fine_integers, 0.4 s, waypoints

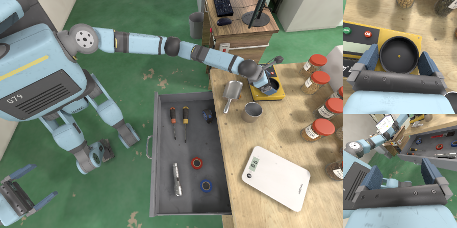R 530 -36 1170, -21 96 -17, 91 13 -39, 94. L 605 913 971, 42 63 -65, 84 -55 0, 94. Camera 811 293 1650, -44 19 -88, 54 83 -10
53040,-3584,117016,-13805,-11374,-6939,9400,60483,91304,97143,-22367,-12088,-10273,9400

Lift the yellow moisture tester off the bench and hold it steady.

53056,-3586,117004,-13803,-11373,-6937,9400,61045,92258,96896,-22357,-12092,-10272,9400
